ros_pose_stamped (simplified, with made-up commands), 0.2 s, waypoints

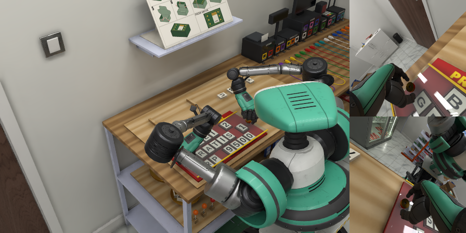R 453 -240 895, 0 1 -100, -100 7 0, 22, tips 15 21 124, 15 73 125, 6 44 74, -10 40 66, -22 39 59. L 453 140 893, 0 1 -100, -21 -98 -1, 23, tips 15 -21 124, 15 -73 126, 6 -44 74, -10 -40 66, -21 -39 60. Base. Camera -317 776 1898, 62 -48 -62, -64 -77 -5
right_pose: {position: {x: 0.4526, y: -0.2398, z: 0.8950}, orientation: {x: -0.681, y: 0.732, z: 0.003, w: 0.005}}
right_gripper: {position: 0.0218}
right_thumb: {thumb_x: 0.0148, thumb_y: 0.0214, thumb_z: 0.1239}
right_index: {index_x: 0.0152, index_y: 0.0726, index_z: 0.1251}
right_middle: {middle_x: 0.0058, middle_y: 0.0436, middle_z: 0.0738}
right_ring: {ring_x: -0.0098, ring_y: 0.0403, ring_z: 0.0659}
right_little: {little_x: -0.0217, little_y: 0.0389, little_z: 0.0593}
left_pose: {position: {x: 0.4531, y: 0.1402, z: 0.8934}, orientation: {x: -0.994, y: 0.105, z: -0.002, w: 0.005}}
left_gripper: {position: 0.0226}
left_thumb: {thumb_x: 0.0150, thumb_y: -0.0206, thumb_z: 0.1241}
left_index: {index_x: 0.0152, index_y: -0.0728, index_z: 0.1256}
left_middle: {middle_x: 0.0064, middle_y: -0.0437, middle_z: 0.0738}
left_ring: {ring_x: -0.0099, ring_y: -0.0398, ring_z: 0.0663}
left_little: {little_x: -0.0214, little_y: -0.0388, little_z: 0.0599}
base: {forward: 0.0000, left: 0.0000, turn_left: 0.000}

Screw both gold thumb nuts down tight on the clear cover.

right_pose: {position: {x: 0.4521, y: -0.2404, z: 0.8899}, orientation: {x: -0.734, y: 0.679, z: 0.000, w: 0.004}}
right_gripper: {position: 0.0106}
right_thumb: {thumb_x: 0.0157, thumb_y: 0.0272, thumb_z: 0.1234}
right_index: {index_x: 0.0160, index_y: 0.0671, index_z: 0.1246}
right_middle: {middle_x: 0.0058, middle_y: 0.0437, middle_z: 0.0733}
right_ring: {ring_x: -0.0099, ring_y: 0.0395, ring_z: 0.0654}
right_little: {little_x: -0.0211, little_y: 0.0394, little_z: 0.0583}
left_pose: {position: {x: 0.4528, y: 0.1399, z: 0.8888}, orientation: {x: -1.000, y: 0.028, z: -0.001, w: 0.005}}
left_gripper: {position: 0.0105}
left_thumb: {thumb_x: 0.0155, thumb_y: -0.0265, thumb_z: 0.1236}
left_index: {index_x: 0.0157, index_y: -0.0654, index_z: 0.1241}
left_middle: {middle_x: 0.0063, middle_y: -0.0438, middle_z: 0.0729}
left_ring: {ring_x: -0.0099, ring_y: -0.0400, ring_z: 0.0656}
left_little: {little_x: -0.0214, little_y: -0.0393, little_z: 0.0584}
base: {forward: 0.0000, left: 0.0008, turn_left: 0.000}
